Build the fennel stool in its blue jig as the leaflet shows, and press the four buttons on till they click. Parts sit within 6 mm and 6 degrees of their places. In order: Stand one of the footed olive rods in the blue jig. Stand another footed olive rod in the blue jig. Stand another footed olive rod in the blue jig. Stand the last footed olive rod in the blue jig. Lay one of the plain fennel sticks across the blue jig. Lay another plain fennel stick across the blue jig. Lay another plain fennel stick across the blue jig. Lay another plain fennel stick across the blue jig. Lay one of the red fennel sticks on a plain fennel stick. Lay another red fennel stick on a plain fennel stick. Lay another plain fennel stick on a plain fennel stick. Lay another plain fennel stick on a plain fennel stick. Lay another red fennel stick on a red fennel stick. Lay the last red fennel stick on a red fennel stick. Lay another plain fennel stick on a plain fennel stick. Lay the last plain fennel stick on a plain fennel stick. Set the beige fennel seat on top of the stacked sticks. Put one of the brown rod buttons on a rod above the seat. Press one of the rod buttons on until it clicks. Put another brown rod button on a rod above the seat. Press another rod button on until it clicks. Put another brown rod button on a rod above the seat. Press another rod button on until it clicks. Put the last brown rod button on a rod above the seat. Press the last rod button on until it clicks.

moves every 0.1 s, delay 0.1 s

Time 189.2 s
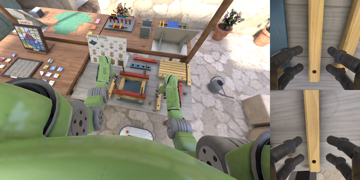C564 R560702337499600500597501477042t519471646i518529646m482528646r482471646e553628260 L444702379500600500402500518042t519529646i518471646m482471646r482529646e450624303

L500525499
L500535499
L500538499500500500500e499492518
Re500498502 L500533498e499491518
L500522499
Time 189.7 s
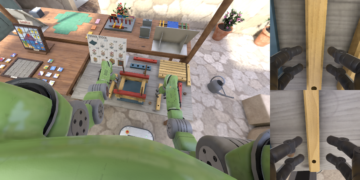C564 R560702337500600500597501477042t519471646i518529646m482528646r482471646e553628260 L444718379500600499402500518042t519529646i518471646m482471646r482529646e450624308

L500510499
hold
L501499497
hold
hold
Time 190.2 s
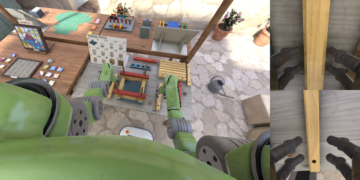C564 R559702337500600500597501477042t519471646i518529646m482528646r482471646e553627260 L444722379500600500402500518042t519529646i518471646m482471646r482529646e449622312

Lt500498500i500502500m500502500r500498500
Lt500496500i500505500m500504500r500496500
Lt500496500m500504500
Lt500496500i500505500m500504500r500496500
Lt500496500i500505500m500504500r500496500
Lt500496500i500505500m500504500r500496500
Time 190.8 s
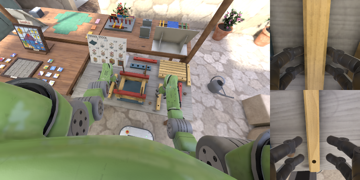C564 R559702337500600500597500477042t519471646i518529646m482528646r482471646e553627260 L444722379500600500402500518033t519525646i518475646m482475646r482525646e450622311

Lt500501500i500499500m500501500r500496500
Lt500488496i500517494m500517495r500484495
Lt500476490i500534484m500533485r500467485
Lt500467483i500546473m500545473r500456474
Lm500544474
Li500544474m500543475
Lt500469484r500458475
hold
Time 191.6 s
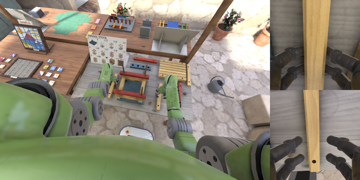C564 R560702337500600500597500477042t519471646i518529646m482528646r482471646e553627260 L444722379500600500402500518027t519521646i518478646m482478646r482521646e450622311

L500497499
L500490499
L500479499
L500464499
L501451498
Re500499502 L502444498e502500488
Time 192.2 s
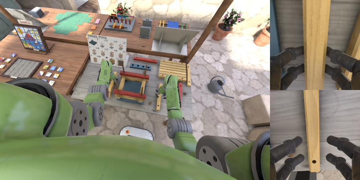C564 R560702337500600500597500477042t519471646i518529646m482528646r482471646e553627260 L444711379500600500402500518027t519521646i518478646m482478646r482521646e450623307

L503442499
L503443499
L504443499
L506443498
L507442498
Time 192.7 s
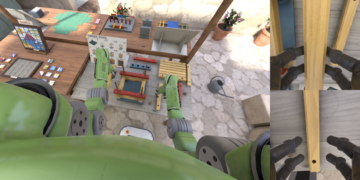C564 R560702337500600500597501477042t519471646i518529646m482528646r482471646e553627261 L445681379500600501402499518027t519521646i518478646m482478646r482521646e451621301

L510442497
L515444496499501500500
L523448493
L530451492
L537458489
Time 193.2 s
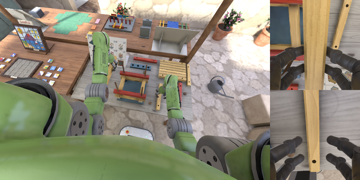C564 R560702337500600500597500477042t519471646i518529646m482528646r482471646e553627261 L453653377500600501402499518027t519521646i518478646m482478646r482521646e453611301

Re500501501 L540466488e515472497
Re500502501 L537480488e513478494
L529492490e510490497
L516499493e506499500
L505500497e502499502
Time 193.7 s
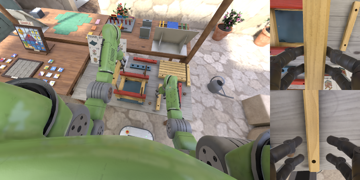C564 R559703337499600500597501477042t519471646i518529646m482528646r482471646e553629261 L470643372499600500402499518027t519521646i518478646m482478646r482521646e459603299

hold
hold
hold
hold
L499506498499501500500
